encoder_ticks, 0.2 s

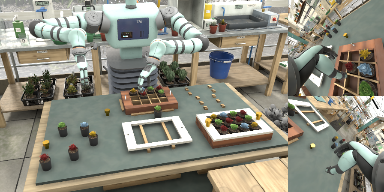R joints 58 85 -45 121 85 -80 79, 498 -301 174, 0 0 -100, 100 -1 0, 51, tips 13 8 104, 18 71 105, 3 71 105. L joints 74 35 -60 99 77 -77 54, 514 -22 112, 0 0 -100, -70 71 0, 59, tips 13 -4 105, 18 -74 105, 3 -75 105. Torso joints 236. Base. Camera 1616 -262 699, -85 18 -49, 21 98 0
2705,3019,1532,3427,3018,1140,2952,51,13,8,104,18,71,105,3,71,105,2888,2451,1364,3179,2928,1171,2663,59,13,-4,105,18,-74,105,3,-75,105,236,0,0,2048

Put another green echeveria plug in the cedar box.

2706,3018,1532,3426,3018,1139,2951,51,13,8,104,18,72,105,3,71,105,2905,2436,1385,3046,2974,1216,2527,58,13,-4,105,18,-74,105,3,-76,105,236,0,0,2048
